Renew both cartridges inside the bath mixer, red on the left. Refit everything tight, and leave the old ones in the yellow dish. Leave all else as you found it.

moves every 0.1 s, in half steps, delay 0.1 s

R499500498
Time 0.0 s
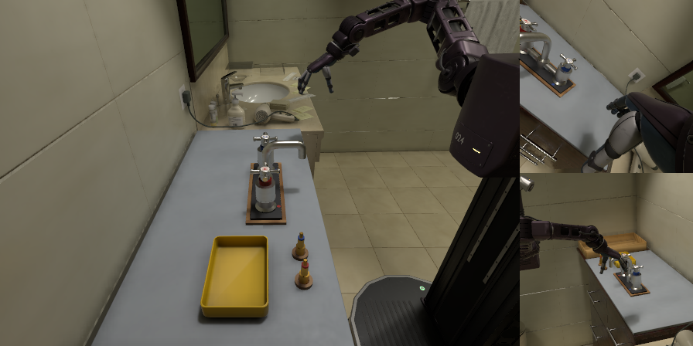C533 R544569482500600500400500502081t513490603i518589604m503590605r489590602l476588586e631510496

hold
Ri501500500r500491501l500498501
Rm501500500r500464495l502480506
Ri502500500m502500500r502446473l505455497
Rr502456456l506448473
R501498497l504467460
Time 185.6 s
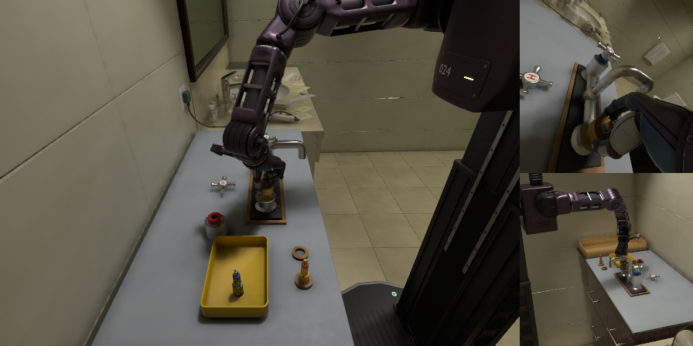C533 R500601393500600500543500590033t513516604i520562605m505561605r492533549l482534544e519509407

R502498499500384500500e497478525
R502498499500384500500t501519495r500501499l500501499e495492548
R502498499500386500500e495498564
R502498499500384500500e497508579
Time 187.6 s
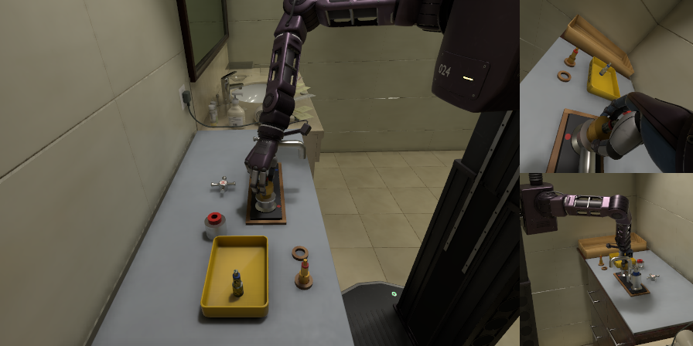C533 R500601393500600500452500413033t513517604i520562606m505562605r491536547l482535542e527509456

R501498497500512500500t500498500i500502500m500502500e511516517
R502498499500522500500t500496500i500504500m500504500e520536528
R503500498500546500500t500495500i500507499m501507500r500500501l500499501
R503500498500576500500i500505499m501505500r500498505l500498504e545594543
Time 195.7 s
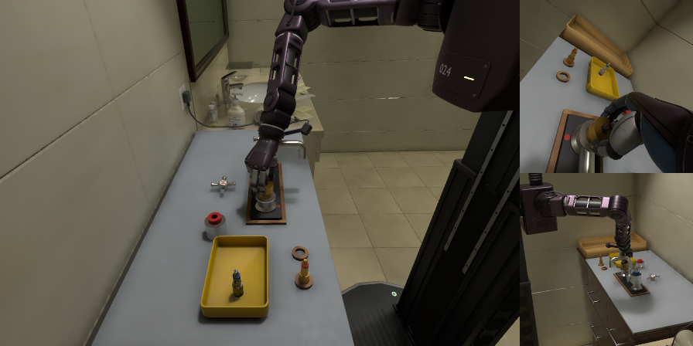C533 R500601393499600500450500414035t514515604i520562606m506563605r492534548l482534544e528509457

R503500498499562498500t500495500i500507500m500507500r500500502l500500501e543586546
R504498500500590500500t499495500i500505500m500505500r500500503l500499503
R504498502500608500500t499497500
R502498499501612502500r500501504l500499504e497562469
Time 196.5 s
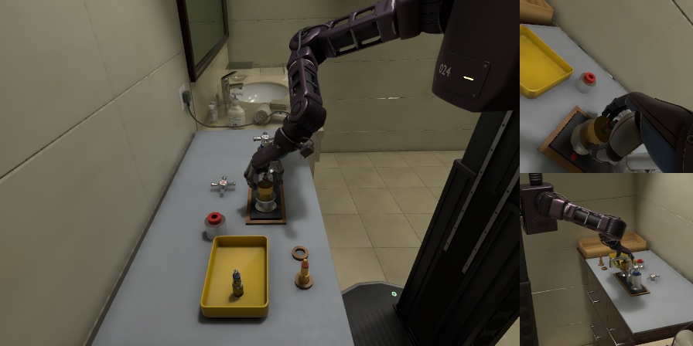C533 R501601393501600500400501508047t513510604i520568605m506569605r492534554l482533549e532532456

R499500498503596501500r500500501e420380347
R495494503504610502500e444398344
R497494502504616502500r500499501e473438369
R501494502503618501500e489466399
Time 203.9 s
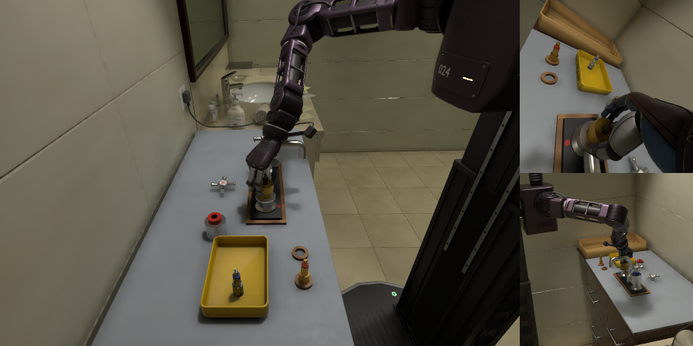C533 R501600393501600500428501431047t513510604i520569605m505569605r492535548l482535544e533519463

R501498497499610503500l500500503e492558460
R501500494499596503500t500501500i500499500r500500503e479536447
R501500494501582502500l500500501e461498433
R505502492500582500500r500500502l500500501e429432396
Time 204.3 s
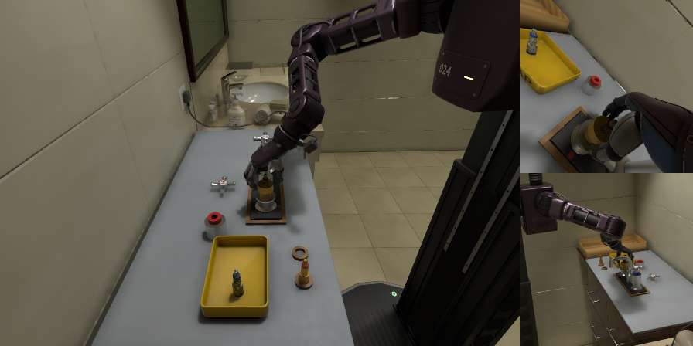C533 R501600393500600500400500495047t512509604i520569605m505569605r492534553l482534548e533531458

R501502494502592499500r500500502e415384355
R496496500503606501500e434390344
R495494503506616501500e463422361
R499494503504618502500l501499501e483456386
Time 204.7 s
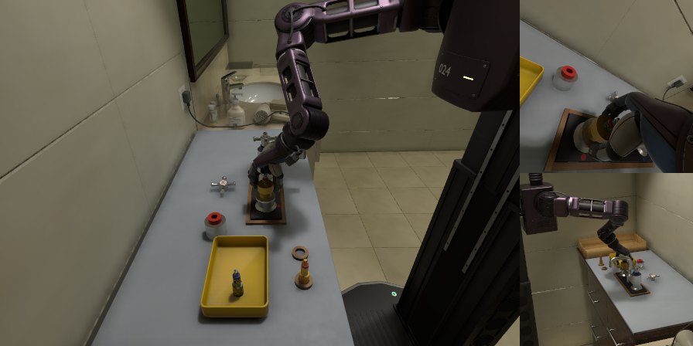C533 R501601393501600499415501553046t513510604i520568605m505569605r492534555l481534549e520516434

R501496502503616501500e494478414
R500496500503616501500e500488432
R499498498501618502500e502496447
R498498497501618502500e504504460
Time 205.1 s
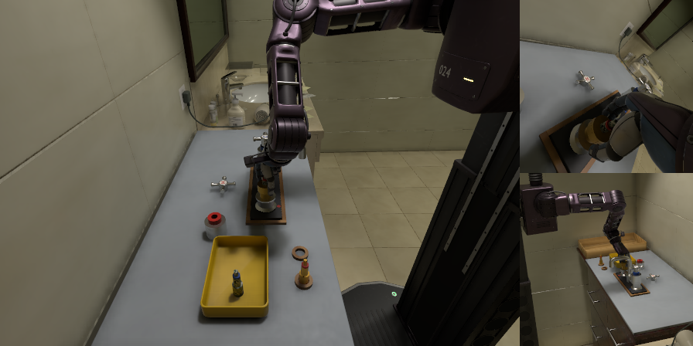C533 R501600394500600500478500597046t513510604i520568605m505569605r492534555l482533550e518510416

R501500497500616500500e503510470
R502498499500616500500e502510480
R503498498500616500500e501512494
R502498496500616500500e500516512
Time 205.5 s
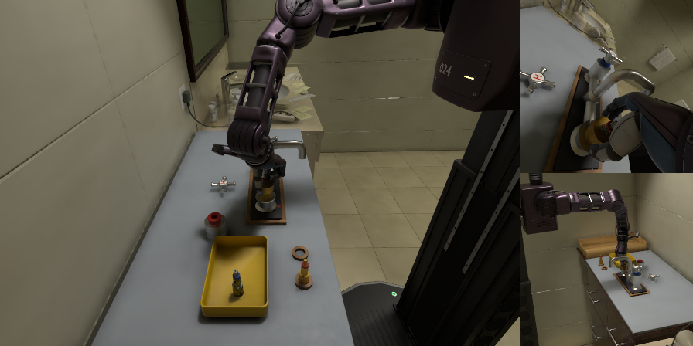C533 R500600393500600500554500584046t513510604i520568605m505569605r492534555l482533550e518511410

R501498497500616500500
R502500499498614501500e499524567
R503498501498616501500e502526595
R504498502497616499500
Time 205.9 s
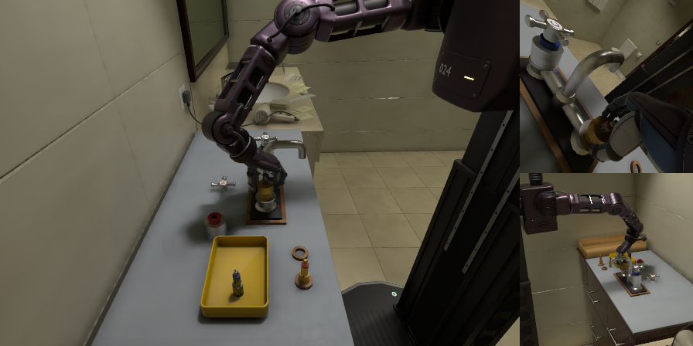C533 R500600393499600501598500521046t513510604i520568605m505569605r492534555l482533550e518515416

R503498501499616498500
R503500498500614500500e521504607
R502498496498614501500
R502498499499616503500
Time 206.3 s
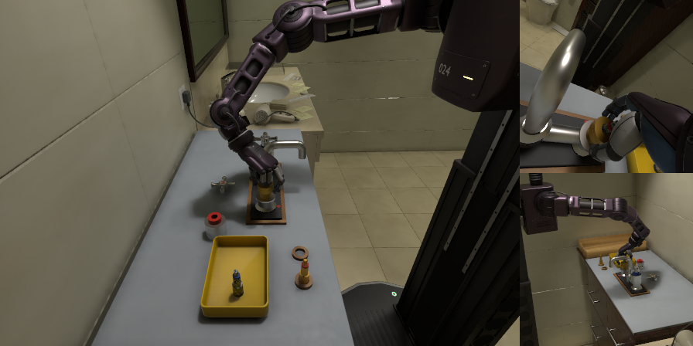C533 R500601393500600501584500446046t513510604i520568605m505569605r492534555l482533550e520517435

R502496499498616501500
R503496498498604501500
R505496497497564502500
hold
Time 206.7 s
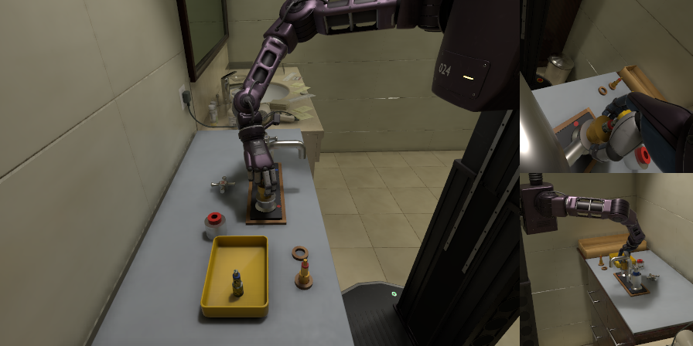C533 R500601394501600501523501403046t513510604i520568605m505569605r492534555l482533550e525513451

R502498496498504501500
hold
Rt500503500i500498501m500497500
R502498499501498502500t500505500i500495501m500495500
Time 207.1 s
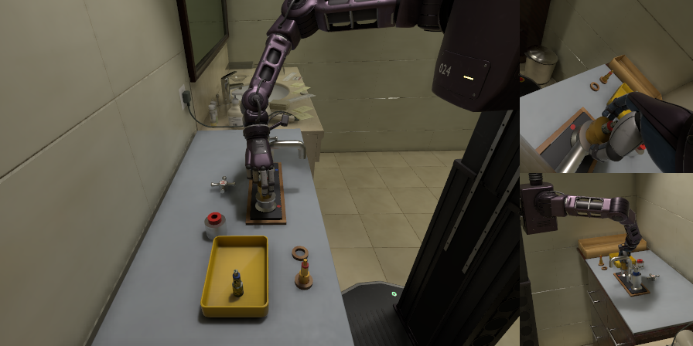C533 R500600393500600500512500401046t513510604i520568605m505569605r492534555l482533550e526512453

R501498497501496502500t500505500i500495500m500495500
R501500497500494500500t500505500i500495500m500495500
R502500496500494500500t500504500i500494500m500495500
R503500498500488500500t500499500m500495500
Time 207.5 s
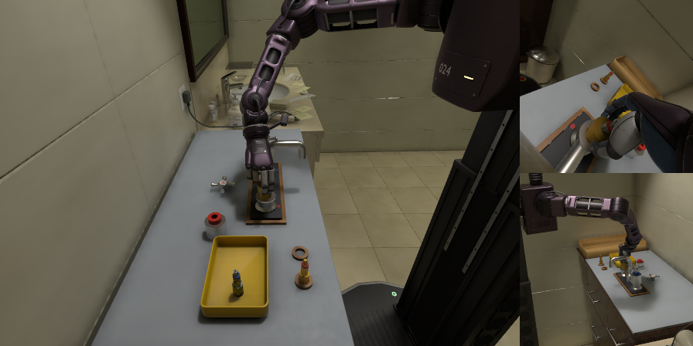C533 R500600393500600500514500401037t513514604i520563605m505564605r492534555l482533550e526512453

R502498499500478500500t500503499i500498499m500498499
R502500499500448500500t500511498i500497498m500496498r500500498l500500498
R502500499500414500500t501518496i499494498m500494497
R502500499500392500500t500514498m500495498r500500497l501500498
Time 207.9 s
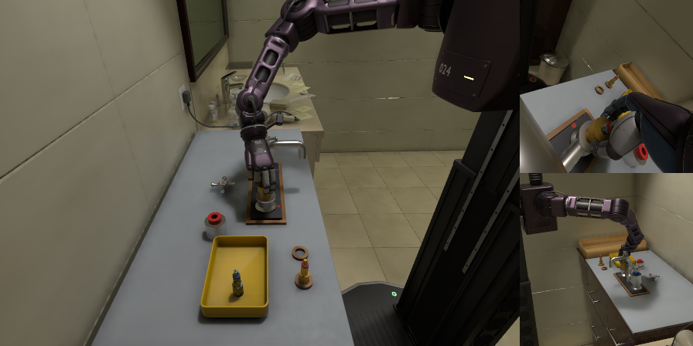C533 R500600393500600500531500405035t513514604i520562605m505562605r492534555l482533550e525514451

R502498496502386499500t500512498l501500498
R503498498503384501500t500513498i500492499m500493498r500500498
R503498498501382502500t500515497r500500498l500500498
R503500498500382500500r500500498l500500498e483490393
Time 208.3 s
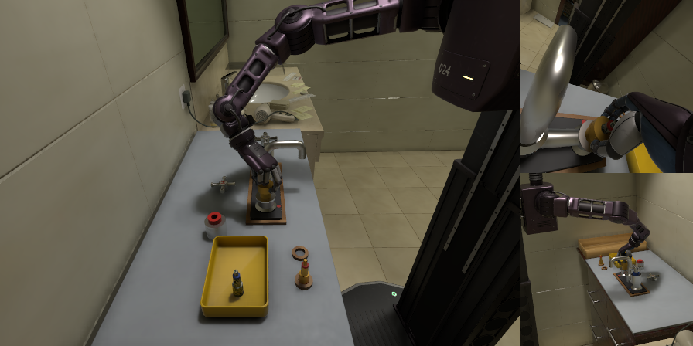C533 R500600393500600500587500451034t513516604i520562605m505562605r492533552l483533547e521519436

R503500498502384499500r500500498e487468384
R503498498503384501500t500516497r500500498l500500498e493456389
R502498499501384502500
R502498499501382502500
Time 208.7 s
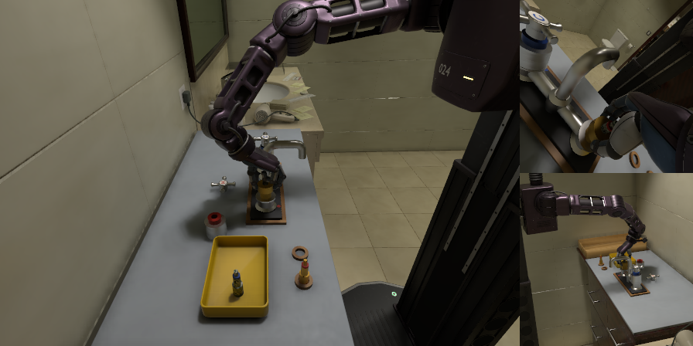C533 R500600393500600500596500527033t514516604i520561605m505561605r492533550l482533545e518515415

R502496499501382502500t499516497r500501499l500501499e502470468
R502496499501384502500
R502494499501382502500e499468491
R502496499503382501500e499472503
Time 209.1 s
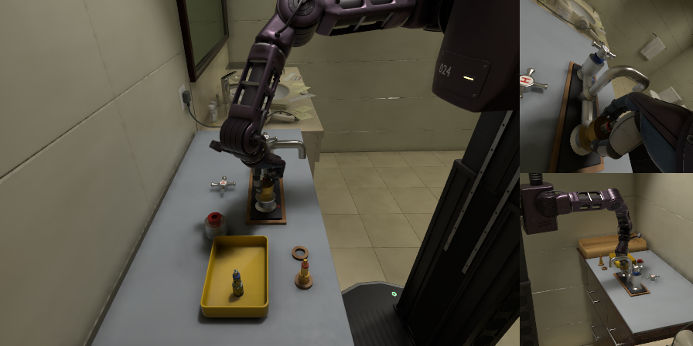C533 R500600393500600500549500587033t513516604i520562605m505561605r492534549l482534544e518509408

R502496499500384500500m501493498r500501499l500501499e497480518
R502496499500384500500e497482533
R502496499500384500500e496490547
R502496499500384500500e497498570
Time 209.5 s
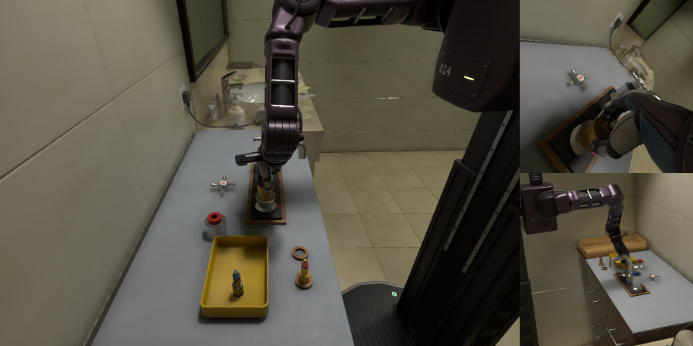C533 R500600393500600500481500598033t513516604i520562605m505562605r492535548l482534543e518504410

R502496499498386501500i498492498r499501499e499502583
R503498498498384501500e504504594
R503500498500384500500e513518608
R502500499500384500500
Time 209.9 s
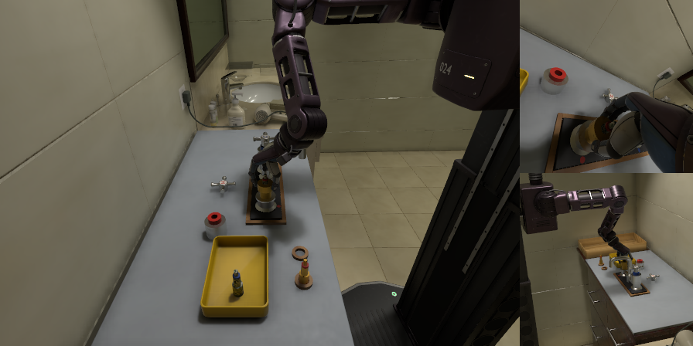C533 R500600393500600500412500548033t512516604i520562605m506562605r491536547l482535543e518504425

R502500499498384501500
R502498499498384501500
R503498501500384500500
R500498504500384500500t503515497e552540611
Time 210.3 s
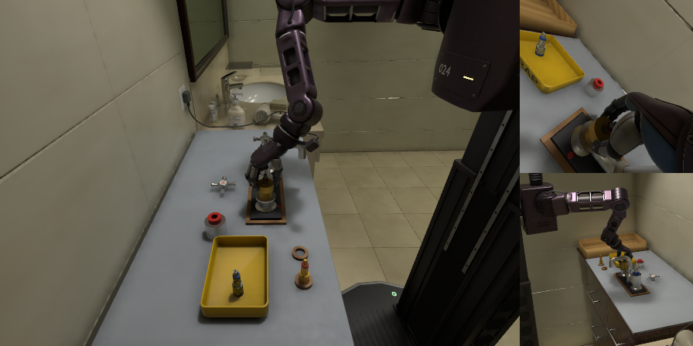C533 R501600393500600501404500472033t511516604i520562605m505562605r491536547l482535543e522505444

R501500502500386500500e522496543
R501496497497414499500
R501490497497456499500e496478493
R499484498
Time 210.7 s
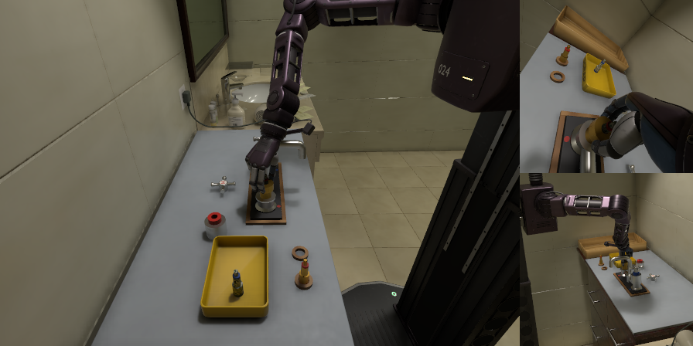C533 R501600393500600501447501415033t512516604i520562605m506562605r491536547l482535543e527507456

R502482499i499492499
R502486499t502510498i499494499m500495499
hold
hold
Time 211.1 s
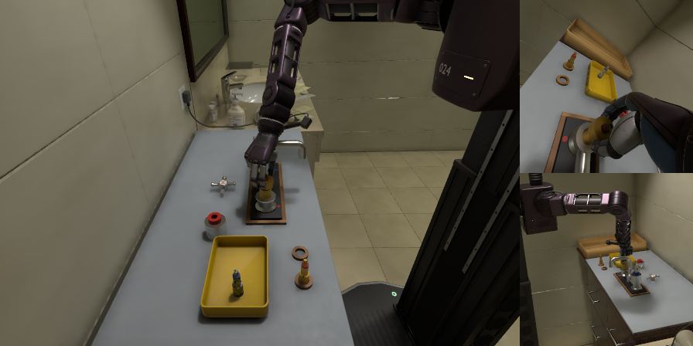C533 R500597393500600500452500412034t513516604i520562605m506562605r491536547l482535543e527504456

hold
R502468499e507476512
R499440498500504500500e512456516
R485428498500518500500t500509498i500495499m500496499e515460521
